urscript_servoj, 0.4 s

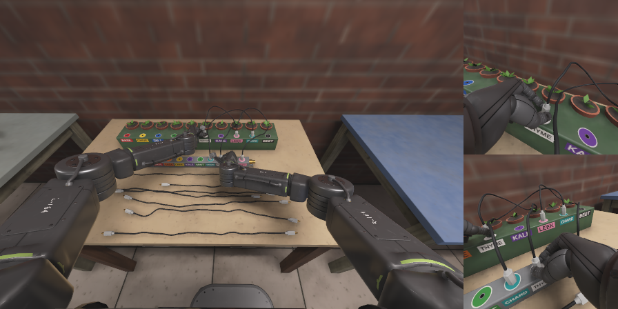R joints 59 11 -91 76 0 -63 152, 626 51 852, 52 56 -65, 74 -67 1, 2, tips 14 29 104, 13 50 105, 6 38 53, -8 36 47, -18 35 43. L joints 72 27 -97 64 8 -36 148, 743 140 901, 56 -53 -64, -74 -67 -11, 2, tips 15 -28 104, 14 -48 106, 5 -38 53, -8 -36 47, -18 -35 43. Torso joints 737. Base. Camera 132 1 1407, 68 0 -73, 1 -100 0
servoj([1.0281, 0.1903, -1.5867, 1.3282, -0.0079, -1.0999, 2.6502]) # right
rq_move(248) # right
set_thumb([0.014, 0.029, 0.104]) # right
set_index([0.013, 0.050, 0.105]) # right
set_middle([0.006, 0.038, 0.053]) # right
set_ring([-0.008, 0.036, 0.047]) # right
set_little([-0.018, 0.035, 0.043]) # right
servoj([1.2490, 0.4738, -1.6985, 1.1207, 0.1328, -0.6199, 2.5907]) # left
rq_move(249) # left
set_thumb([0.015, -0.028, 0.104]) # left
set_index([0.014, -0.048, 0.106]) # left
set_middle([0.005, -0.038, 0.053]) # left
set_ring([-0.008, -0.036, 0.047]) # left
set_little([-0.018, -0.035, 0.043]) # left
set_torso([0.737])
set_base([0.000, 0.000, 0.0000])

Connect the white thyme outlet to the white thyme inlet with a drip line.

servoj([1.0240, 0.1834, -1.5838, 1.3142, -0.0039, -1.0912, 2.6444]) # right
rq_move(255) # right
set_thumb([0.015, 0.059, 0.089]) # right
set_index([0.019, 0.020, 0.088]) # right
set_ring([-0.008, 0.035, 0.047]) # right
set_little([-0.018, 0.034, 0.043]) # right
servoj([1.2247, 0.4526, -1.6924, 1.0754, 0.1126, -0.5959, 2.5996]) # left
rq_move(255) # left
set_thumb([0.017, -0.059, 0.088]) # left
set_index([0.020, -0.016, 0.087]) # left
set_little([-0.018, -0.034, 0.043]) # left
set_torso([0.736])
set_base([0.000, 0.000, 0.0001])
